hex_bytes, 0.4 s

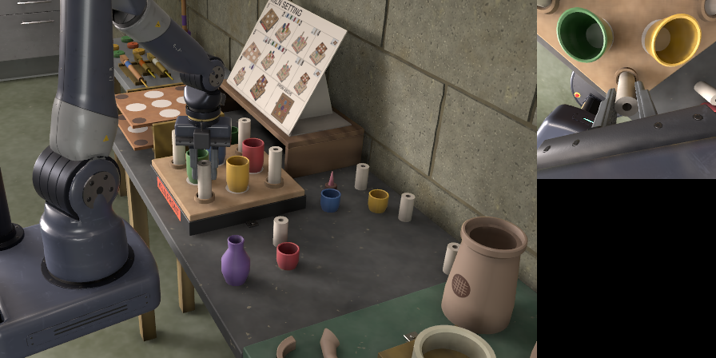R -115 649 1172, 0 100 0, 100 0 0, 28. Base. Camera 760, 1 49 87, 100 -3 0

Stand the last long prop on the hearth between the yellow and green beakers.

80080080080780280194C800800800
